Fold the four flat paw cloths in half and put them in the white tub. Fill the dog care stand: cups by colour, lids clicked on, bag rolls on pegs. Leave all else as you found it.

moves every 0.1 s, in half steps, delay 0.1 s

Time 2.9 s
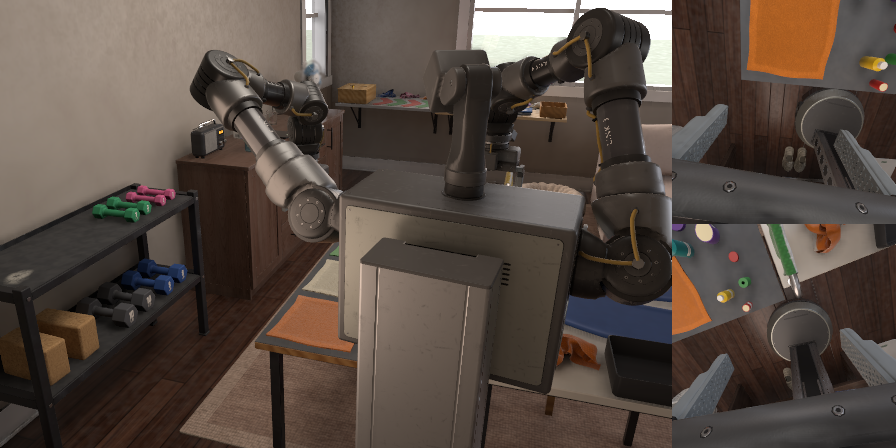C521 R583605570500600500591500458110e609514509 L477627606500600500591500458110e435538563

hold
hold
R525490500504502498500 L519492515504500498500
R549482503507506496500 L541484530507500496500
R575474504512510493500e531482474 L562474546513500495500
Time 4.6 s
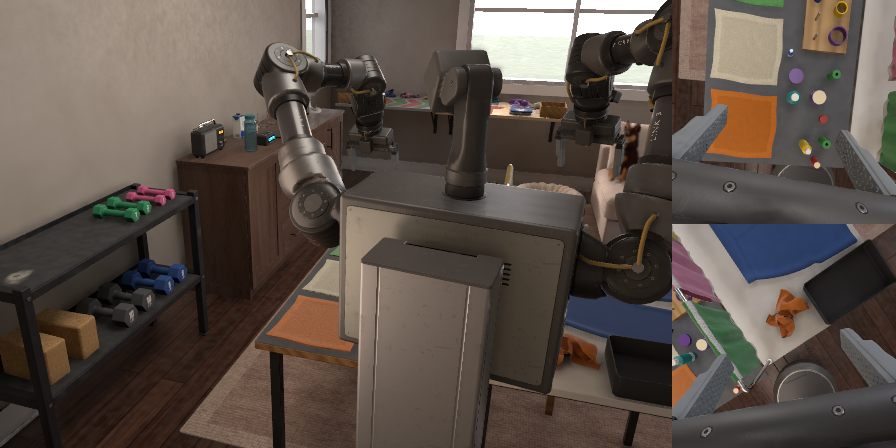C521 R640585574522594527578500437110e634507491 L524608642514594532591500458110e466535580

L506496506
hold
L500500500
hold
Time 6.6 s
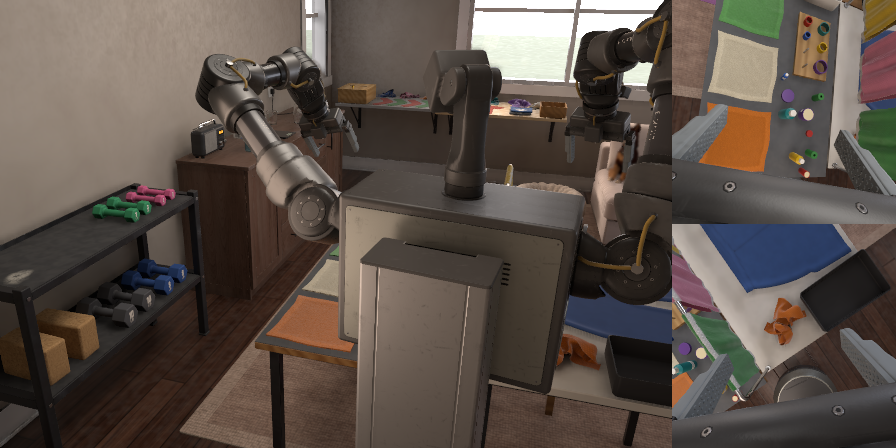C521 R644584574524593528577500436110e633506490 L494596646539583539589476462110e434541565

L452510483504508466500e422568458
L464514481506510465500e427582462
L477520478507512462500e433594466
L494524476508514461500e445598471
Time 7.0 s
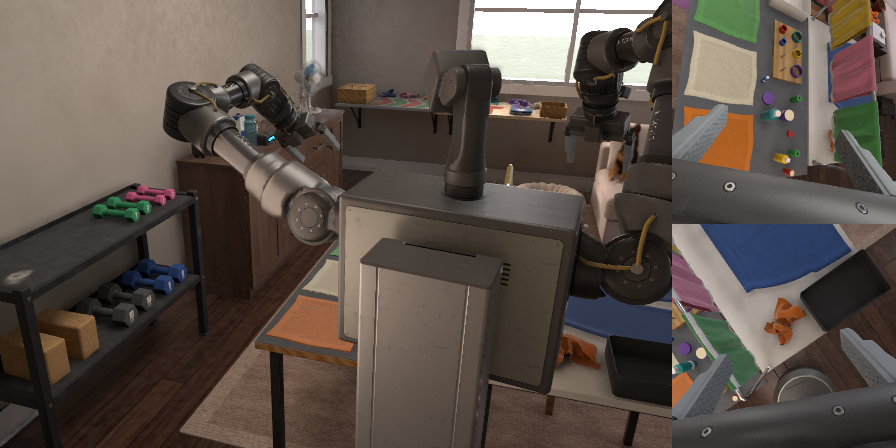C521 R643584574524593528577500436110e633506490 L484597643560570539579457457110e418555556

L509528475508516461500e456604478
L524526473508518464500e472604490
L539528472505520468500e485602501
L552530469505522472500e496592509
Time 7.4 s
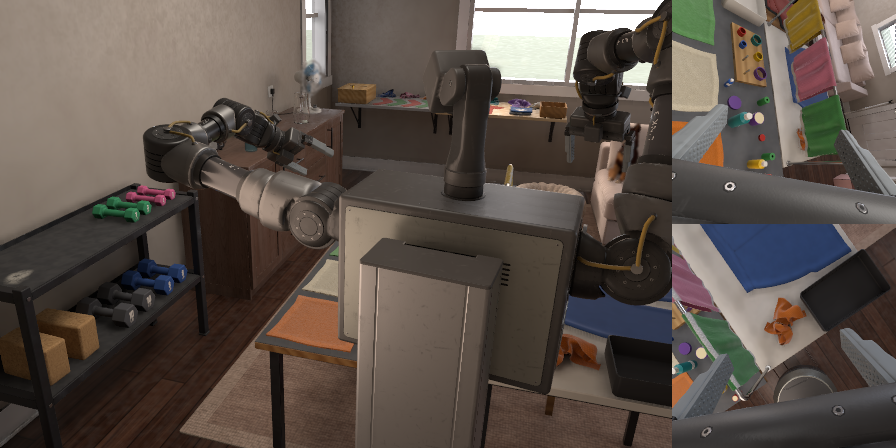C521 R643583574524593528577500436110e633506490 L485603638580549534559441446110e408576552

L562530468504522477500e504582516
L570526466502522483500e514572522
L576526463500524488500e522562531
L583522459501526490500e526552536
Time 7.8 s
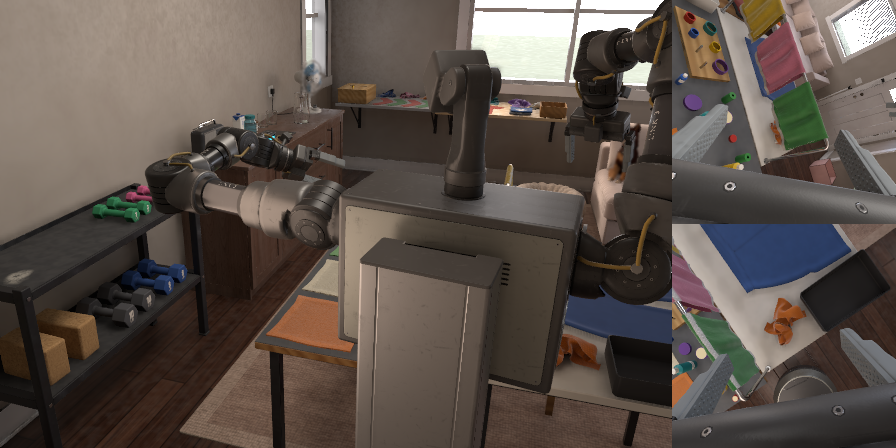C521 R644583574524593528577500436110e633506490 L497609631592533522540434436110e409593555

L590518456502528492500e533548539
L596512450504530495500e539540547
L600506445505532497500e545528553
L598500442507534501500e550518555
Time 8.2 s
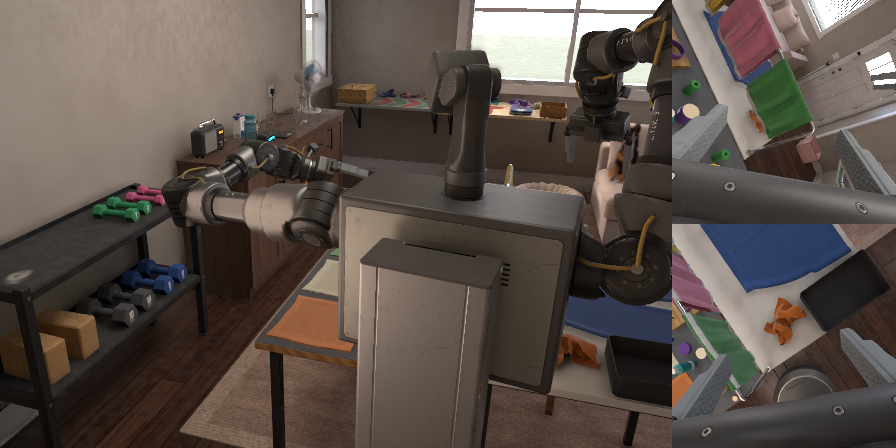C521 R643584574524593528577500436110e633506490 L515613622596528504522433429110e415604563

L600498436510536501500e555508559
L597494431512536505500e559496561
L592492427515536507500e559484559
L583490427516536509500e562476555
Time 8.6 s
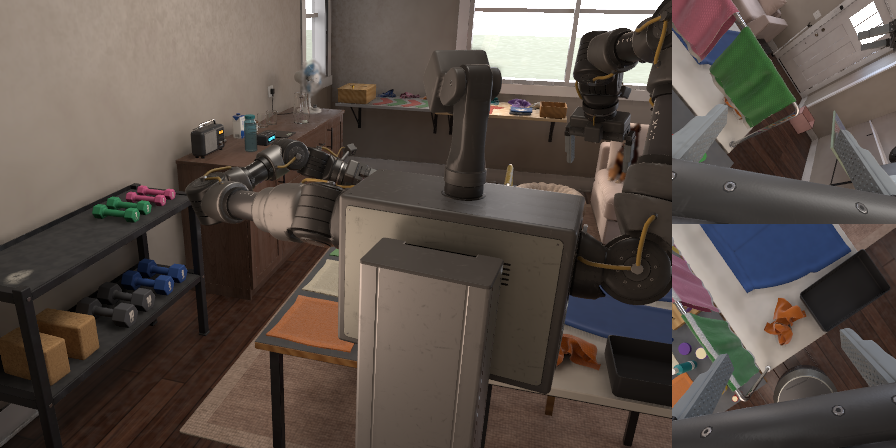C521 R644584574524593528577500436110e633506490 L536612610594529482504438421110e426605575

L575492425519538510500e566466558
L564494426521538514500e565452551
L555496429522536515500e562442543
L545498432524534519500e563432541
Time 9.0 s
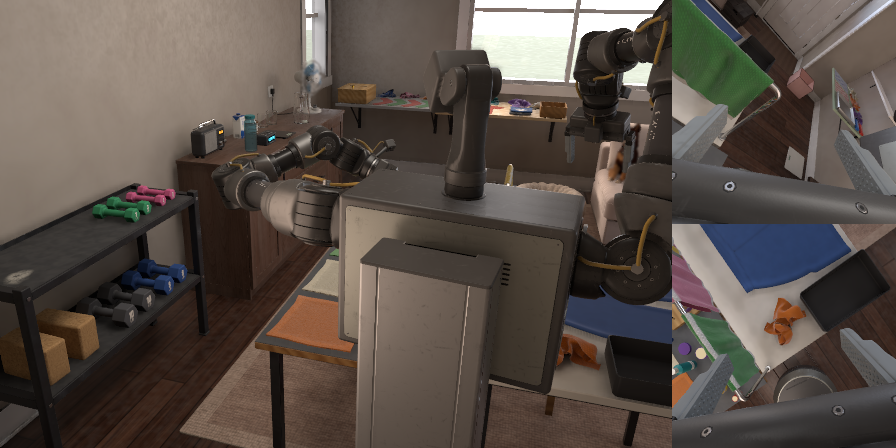C521 R644584574524593528577500436110e633506490 L551611595584540463487449415110e439599586

L534502438525532521500e562430534
L524506444528530521500e557422526
L513508452526528522500e553418517
L503508460527526524500e549412510
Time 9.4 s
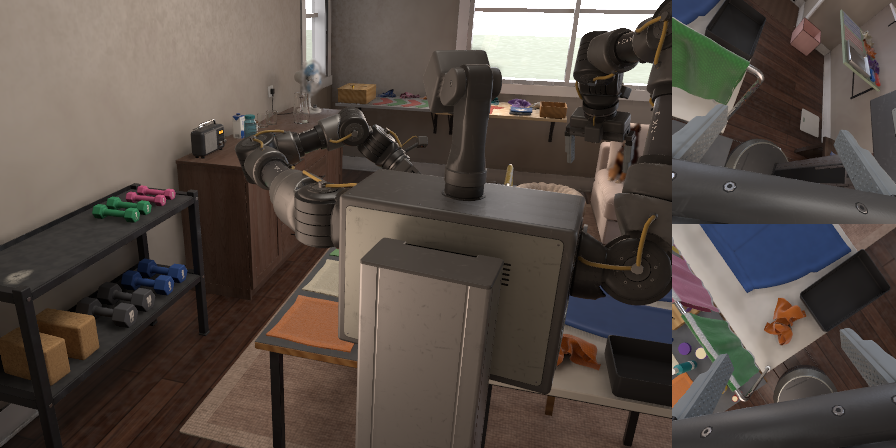C521 R644584574524593528577500436110e633506490 L559612582567558454473461412110e452584593

L494510469528522526500e549414503
L488510477530520525500e543412495
L483508486527518524500e540414490
L478506494527516524500e536414483
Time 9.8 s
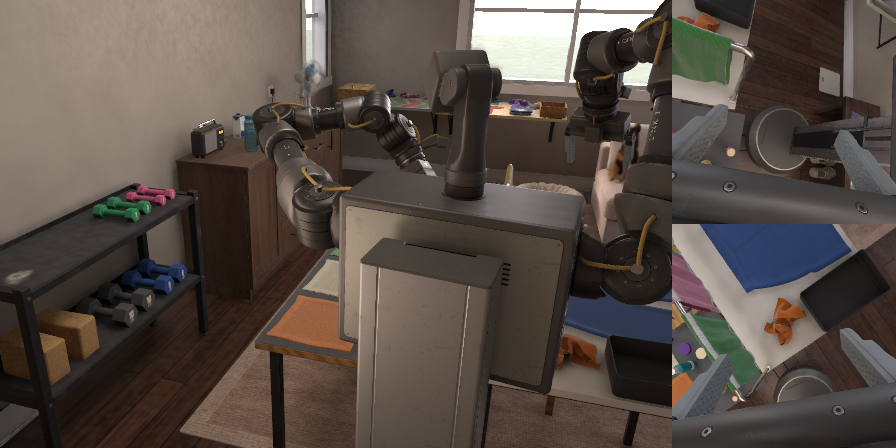C521 R644584574524593528577500436110e633506490 L558614575548577458464473411110e461567594

L472504499527512524500e531420478
L468502504527510524500e527424474
L466498509524508523500e526428472
L466496512523506522500e524432469
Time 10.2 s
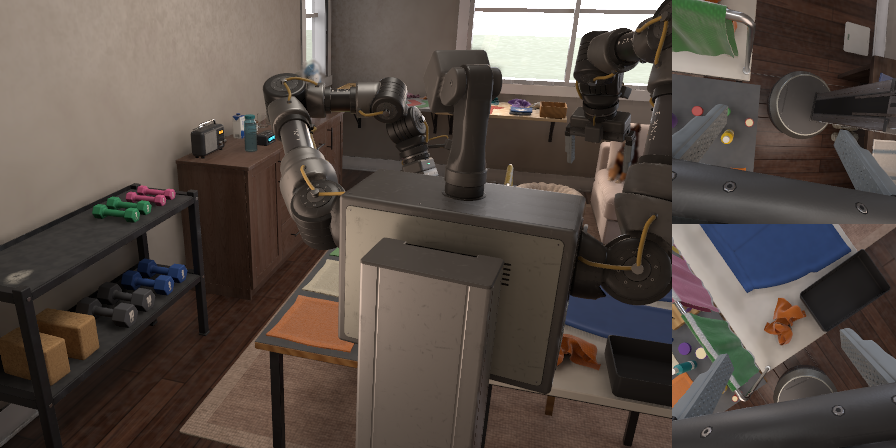C521 R644584574524593528577500436110e633506490 L553615575530590470459484410110e468550590

L466492514520504521500e520436466
L465490515519504519500e518442467
L466490516519502517500e514448467
L467488516518502515500e512454468
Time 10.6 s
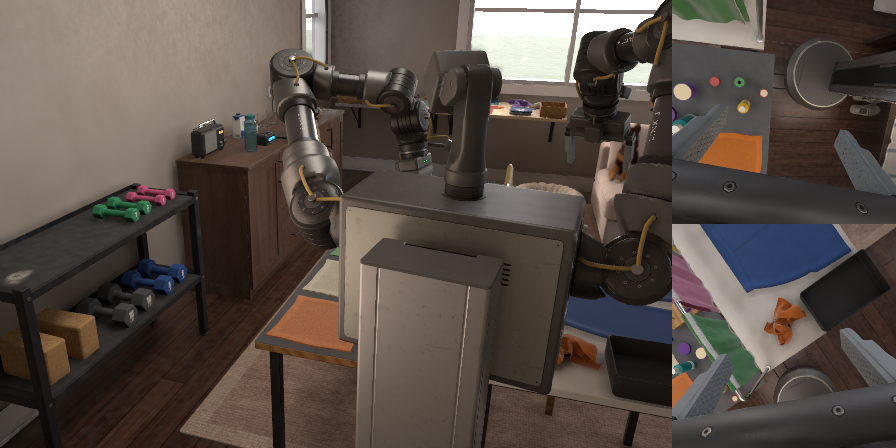C521 R644584574524593528577500436110e633506490 L546613577516597483457491410110e472537583

L471488514515500515500e513460470
L474488512514500513500e511464474
L476490511510500510500e508470477
L480490509509500509500e505476479
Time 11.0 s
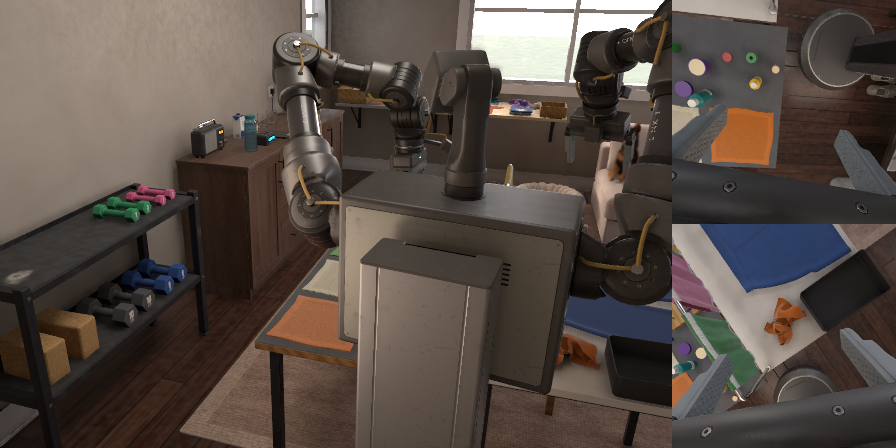C521 R644583574524593528577500436110e633506490 L540611580506600494458497409110e474529577

L483492507507498508500e505482484
L489494504505498504500e505488488
L495496503504500503500
hold
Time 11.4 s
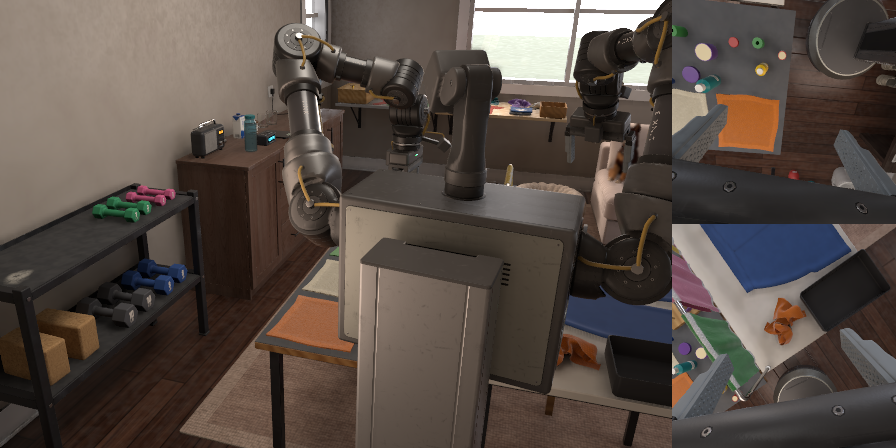C521 R644584574524593528577500436110e633506490 L536609582501600499458500409110e474525574

L500500500
hold
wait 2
R499500498503502501500
R499502498502506504500
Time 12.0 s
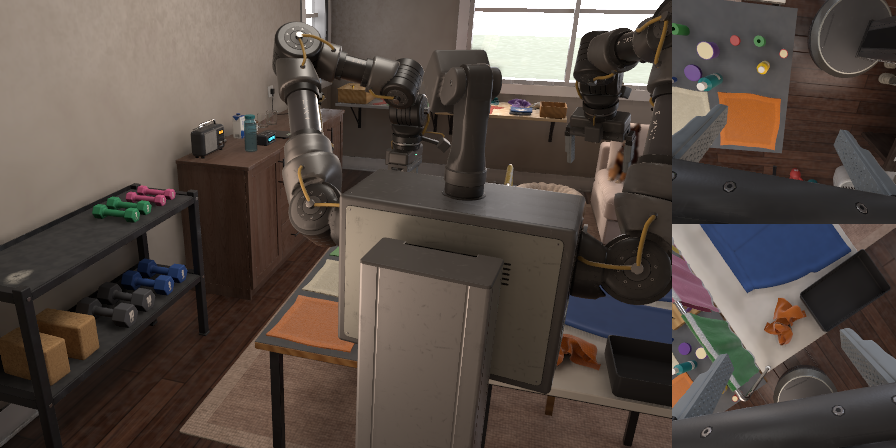C521 R644584574524593528577500436110e633506490 L536609582500600500458500409110e475524573

R500504496502510504500
R500506496503516505500
R497506495504520507500
R496508493503524510500e503502501
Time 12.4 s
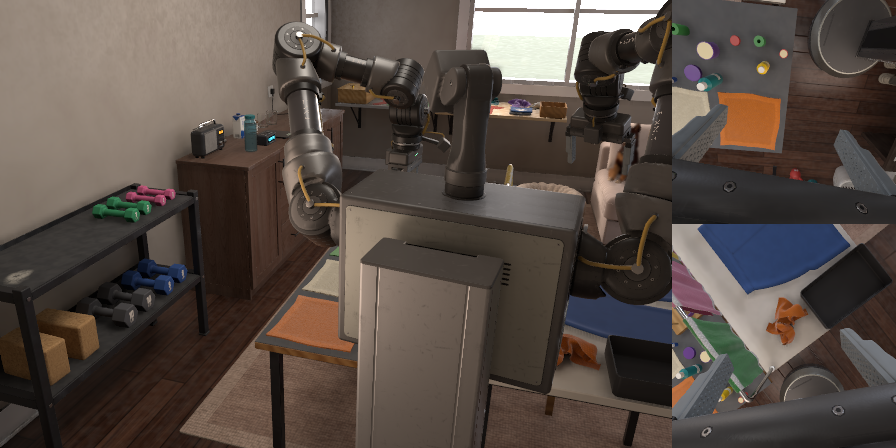C521 R644584573523593529573503431110e634506489 L536609582500600500458500409110e475524573

R497510490504528511500e504502500
R496512489505534513500e509502500
R496512489505538513500e512504500
R496514489506542515500e514506501
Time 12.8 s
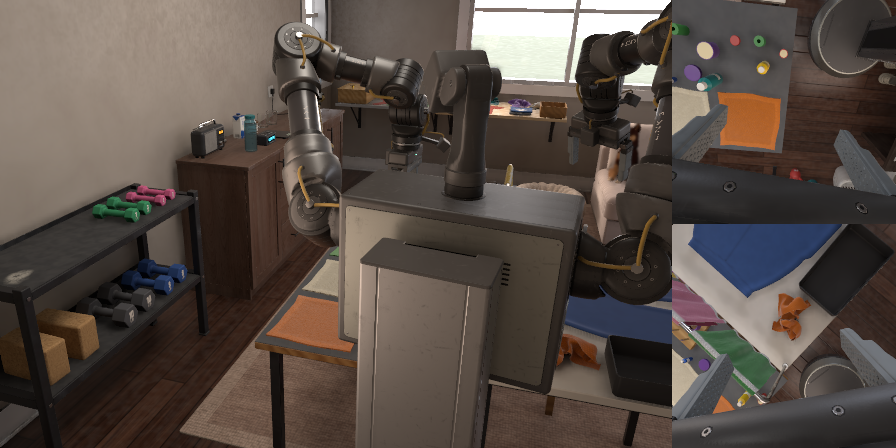C521 R643586572522594527557510418110e636507489 L536609582500600500458500409110e475524573

R497516486504546516500e516506500
R496516484505550518500e516506500
R493516483505552518500e517506498
R493516483505556518500e518506499
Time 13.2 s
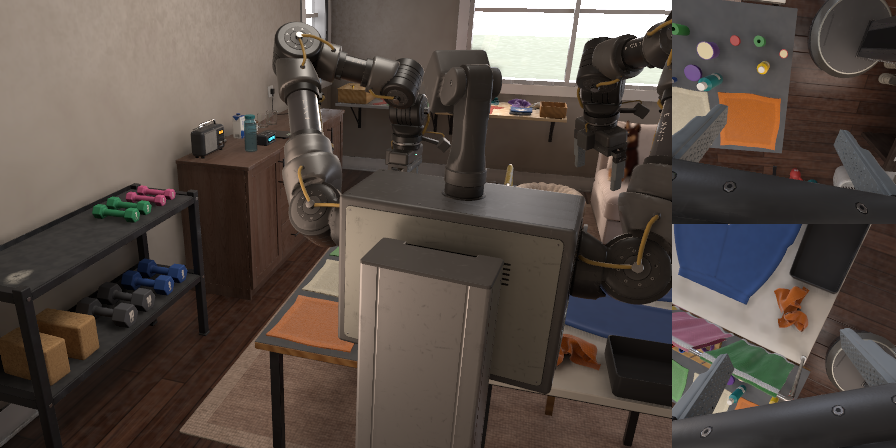C521 R642589569519595523526518405110e639508489 L536609582500600500458500409110e475524573

R494516481505560518500e520506498
R494518481506564519500e520506498
R493518479506568519500
R493518479505570518500
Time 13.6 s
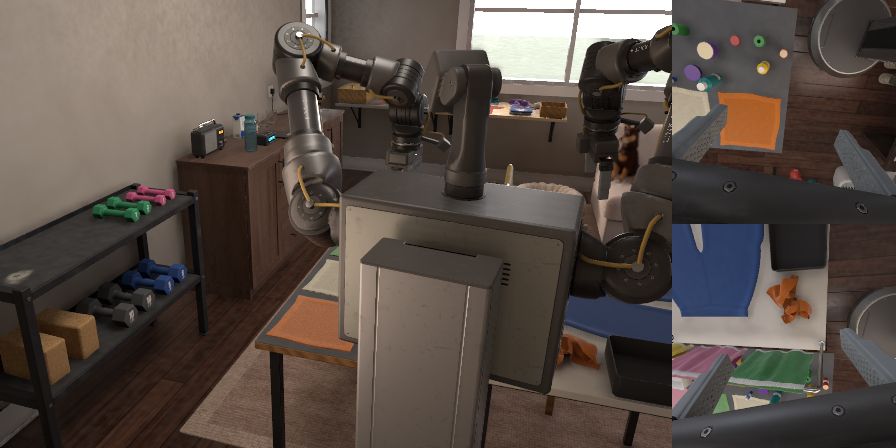C521 R641593565516597520483523404110e642509489 L536609582500600500458500409110e475524573

R494518476505572518500
R495518478505572518500e521510497
R494518476503574519500e519508497
R494516476502576517500e517508498
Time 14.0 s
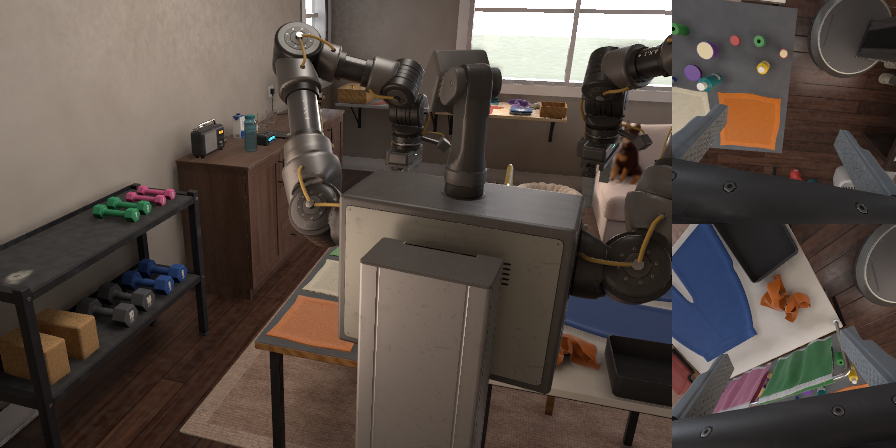C521 R639597561513598516436521426110e648511489 L536609582500600500458500409110e475524573

R493516474501580515500
R494516476503578514500
R494514476503580514500
R496514475500578513500e520510496
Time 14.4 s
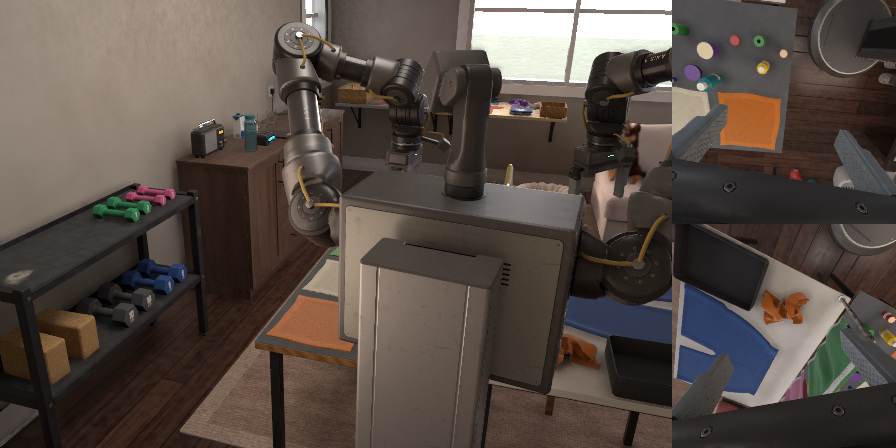C521 R638600556509599512405512472110e652514488 L536609582500600500458500409110e475524573

R496514475500578512500e517510498
R496514475500578512500e519510497
R495512478501578511500
R496510477500578509500
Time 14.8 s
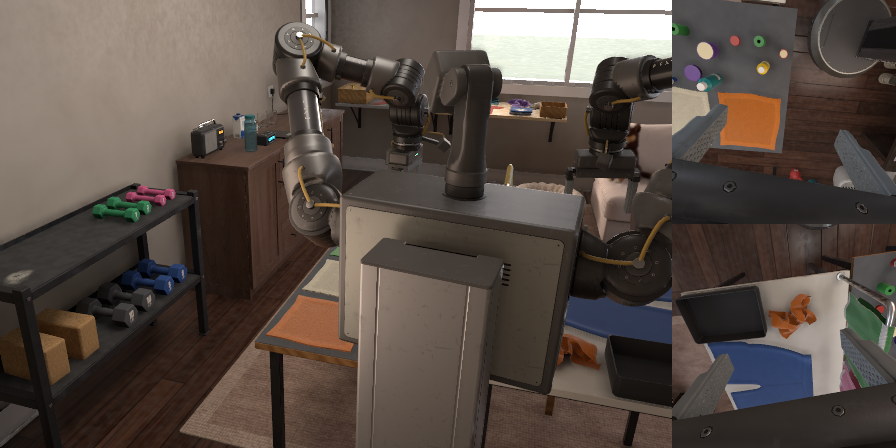C521 R637603551506599509404504527110e656516487 L536609582500600500458500409110e475524573

R496510477498574508500
R498510476498572508500
R497510479499570507500
R498510480498568505500
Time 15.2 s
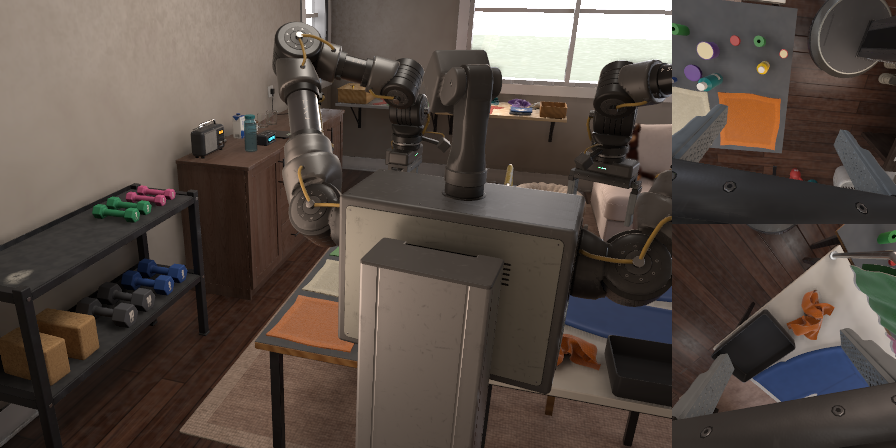C521 R636605546504600505430499572110e661518487 L536609582500600500458500409110e475524573

R498508480498566505500
R499508482498562505500
R499506482497558504500
R499506482497554504500
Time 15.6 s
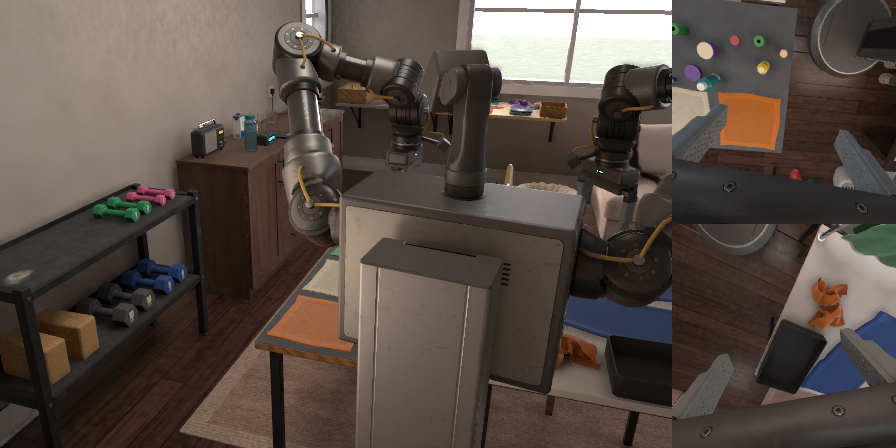C521 R636607542502600503471497596110e665521486 L536609582500600500458500409110e475524573

R499506485499550503500
R500506487498546501500
R500504487498542501500
R500504488498538501500
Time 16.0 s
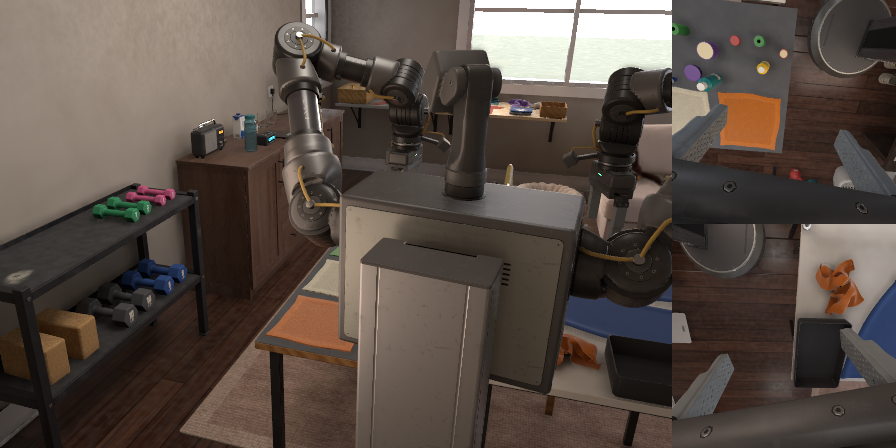C521 R636608539501600502507498600110e667523485 L536609582500600500458500409110e475524573

R500504491499534503500
R500502491498528501500
R501502493498522501500
R501502493500518500500
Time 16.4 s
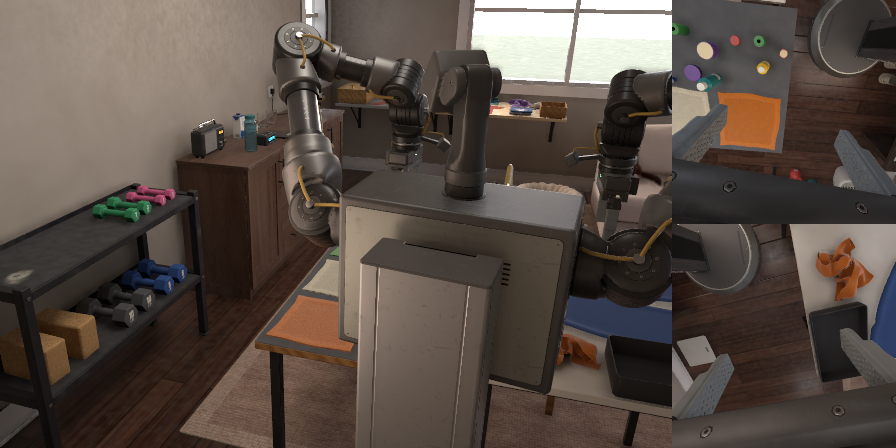C521 R636609537500600501531499595110e669524484 L536609582500600500458500409110e475524573

R500502496500514500500
R501500497500510500500
hold
R500500500
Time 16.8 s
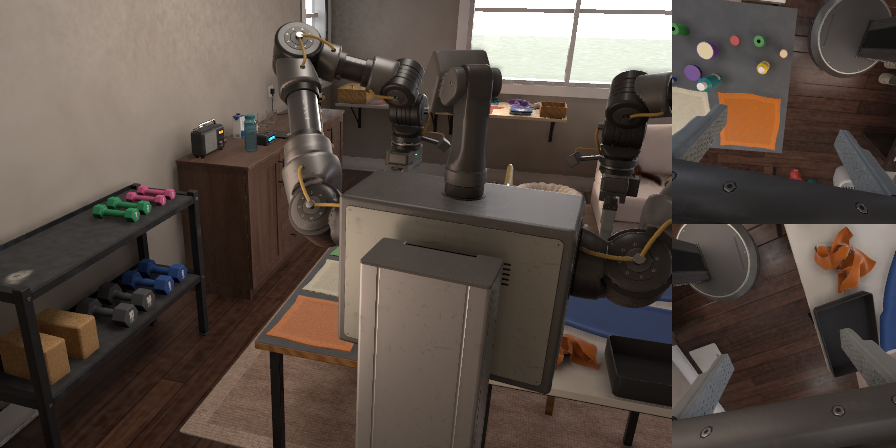C521 R636609536500600500541500591110e670525484 L536609582500600500458500409110e475524573

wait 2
B500500501
B500500506
B500500513
B500500520
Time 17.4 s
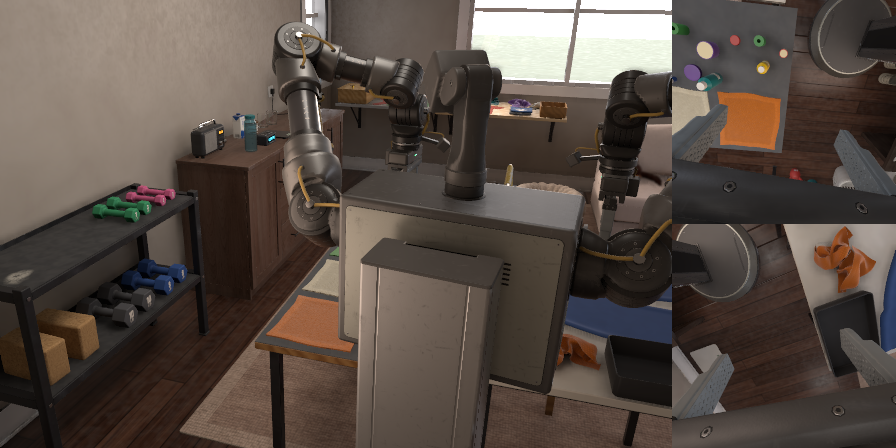C521 R636609537500600500541500591110e670525485 L536609582500600500459500409110e474524573

B500500527
B500500533
L497500499 B500500540
R498500501 L497500499 B500500545
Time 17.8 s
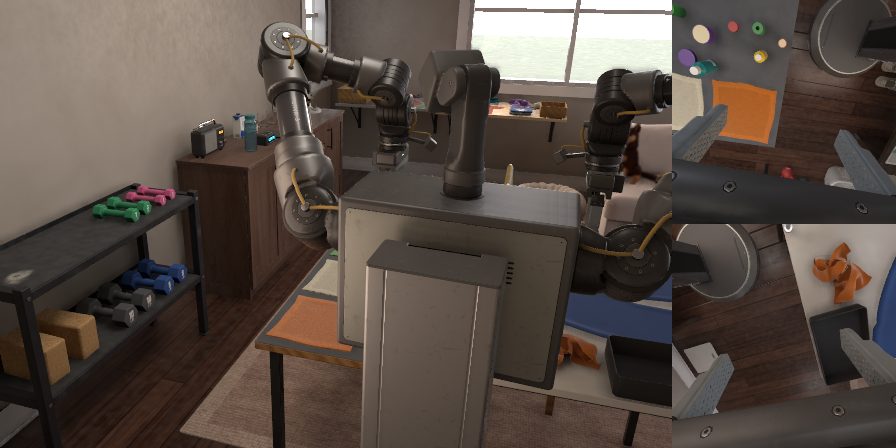C521 R630609543500600500534500594110e668525494 L527609581500600500465500406110e466524568

B500500551
B500500556
B500500562
R497500499 L497500499500498500500 B500500567
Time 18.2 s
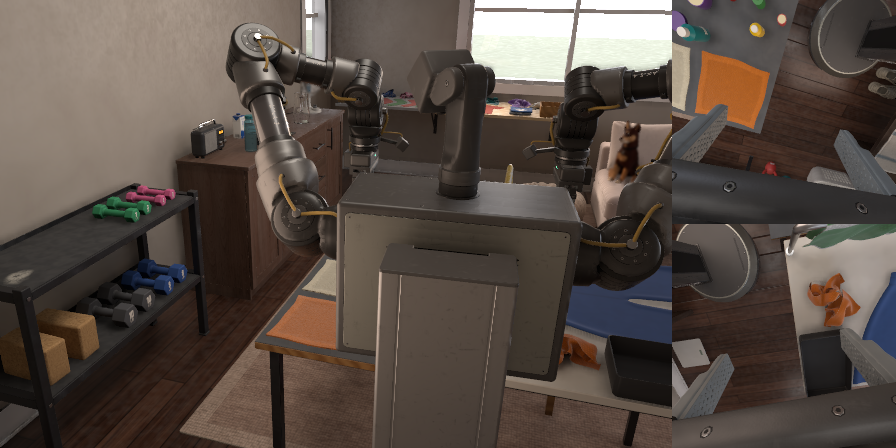C521 R618609556500600500520500598110e662525512 L510609577500600500479500402110e452524555

B500500570
B500500574
B500500577
B500500579
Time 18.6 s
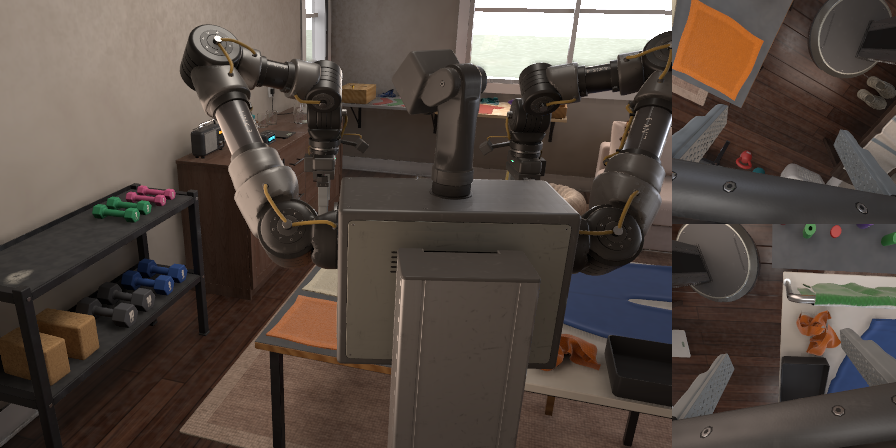C521 R597609569500600500499500600110e649525536 L486609568500600500501500400110e434524534

B500500582
R500498500 B500500585
B500500586
B500500586
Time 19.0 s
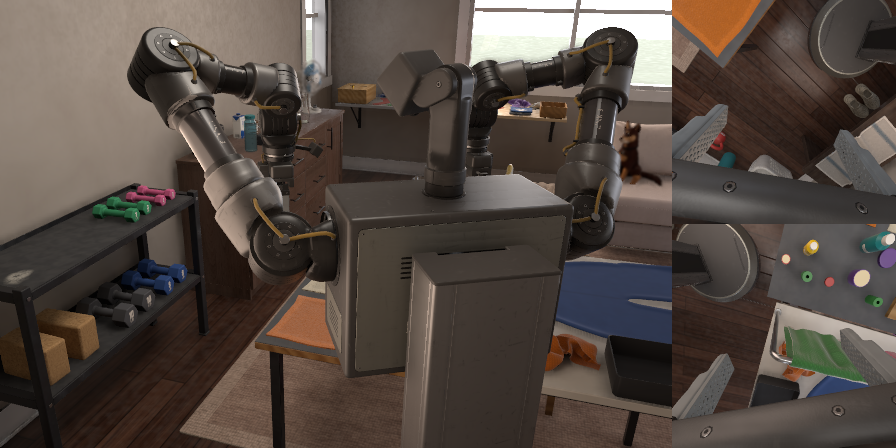C521 R570609579500600500475500597110e629525560 L463609552500600500525500403110e420524506

R499500498 B500500587
B500500587
B500500585
B500500584
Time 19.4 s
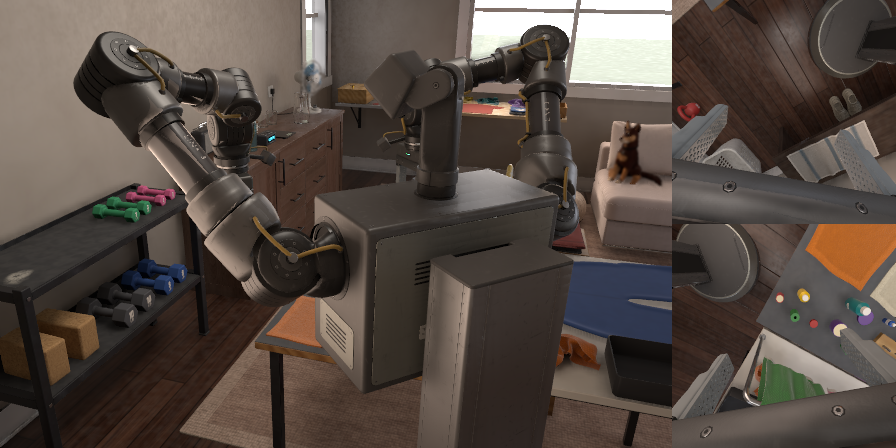C521 R539609582500600500451500587110e601525578 L443609529500600500549500413110e414524474

B500500582
B500500579
B500500576
B500500573
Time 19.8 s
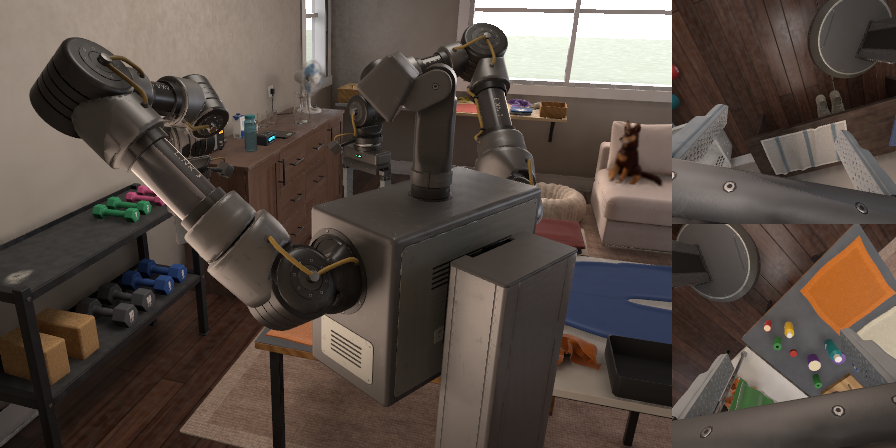C521 R510609578500600500432500573110e571525589 L430609502500600500569500427110e415524442

B500500570
B500500565
R503500501 B500500560
B500500555
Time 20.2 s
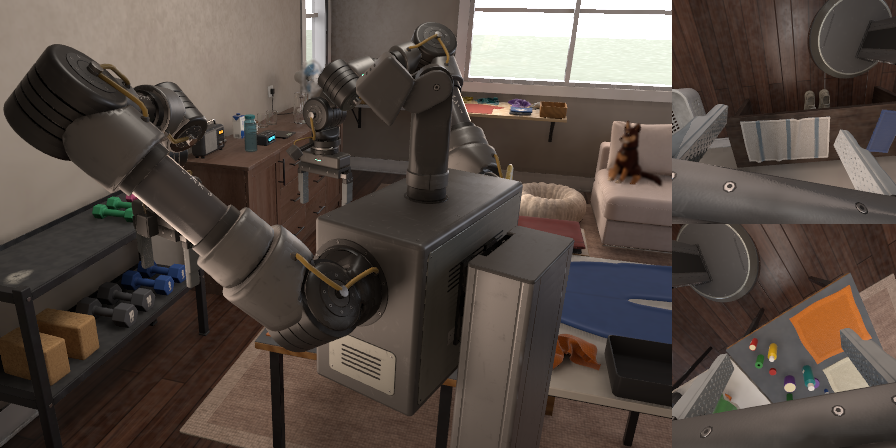C521 R487609569500600500418500557110e545525593 L425609478500600500582500443110e422524416

B500500549
L501498502 B500500542
B500500537
B500500531
